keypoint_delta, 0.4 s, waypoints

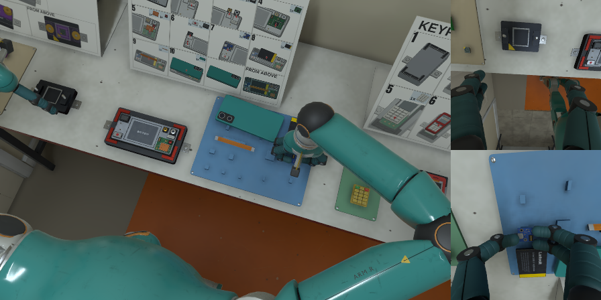R 164 924 297, 0 100 -1, -95 0 30, 18, tips 0 -18 129, 12 17 130, -12 17 131. L -472 804 399, 1 100 0, 96 -1 -29, 126, tips 0 75 145, 12 -74 147, -12 -74 147. Base. Camera 1794, -1 94 33, 100 1 0

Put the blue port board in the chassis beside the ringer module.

R425485514485500491509499515t500502499i500499499m500499499 L500500500 B500500500
